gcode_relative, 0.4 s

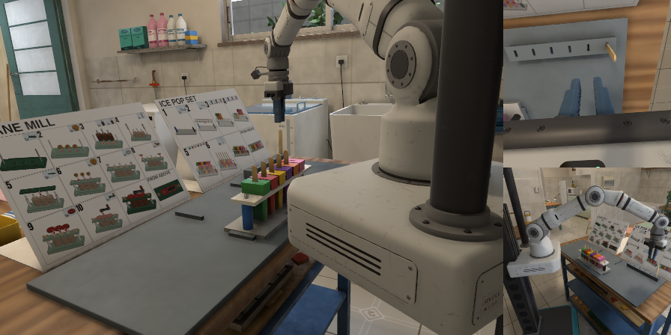R 734 -195 993, 0 0 -100, 48 -88 0, 17. Base. Camera -287 516 1171, 83 -49 -26, -52 -86 -5

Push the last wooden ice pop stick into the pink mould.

G91 G1 X35.3 Y-23.0 Z-16.8
